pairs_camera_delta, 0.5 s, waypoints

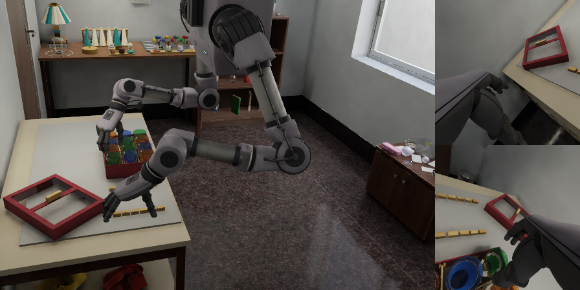R -400 4 1557, -4 90 44, -46 38 -80, 64, tips 15 7 124, 24 86 126, 5 86 125, -11 40 64, -27 37 58. L -231 182 1095, -6 89 45, 100 4 5, 96, tips 15 12 123, 26 -105 124, 5 -106 125, -16 -106 122, -40 -102 103. Base. Camera 862, 6 -89 -45

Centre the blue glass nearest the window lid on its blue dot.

R: position x=+0 y=-3 z=-1 rotation rx=+0.0 ry=+0.0 rz=-0.1 grip=+1 thumb thumb_x=+0 thumb_y=-8 thumb_z=+1 index index_x=+1 index_y=+9 index_z=+1 middle middle_x=+0 middle_y=-22 middle_z=-10 ring ring_x=+0 ring_y=+0 ring_z=+1 little little_x=+0 little_y=+0 little_z=+1 | L: position x=+0 y=+0 z=+0 | base forward=+0 left=+0 turn_left=+0.0
